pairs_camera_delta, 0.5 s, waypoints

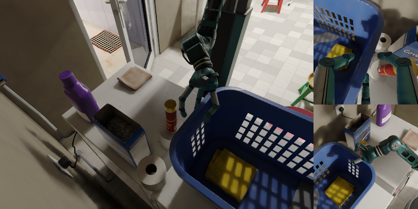R 135 34 636, -18 96 20, -72 -27 64, 67, tips 0 -41 153, 36 21 153, -36 21 152. Camera 782, -9 -61 -79

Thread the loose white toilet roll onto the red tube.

position x=+0 y=+0 z=+0 grip=-18 thumb thumb_x=+0 thumb_y=+10 thumb_z=+0 index index_x=-7 index_y=-4 index_z=+0 middle middle_x=+7 middle_y=-4 middle_z=+0
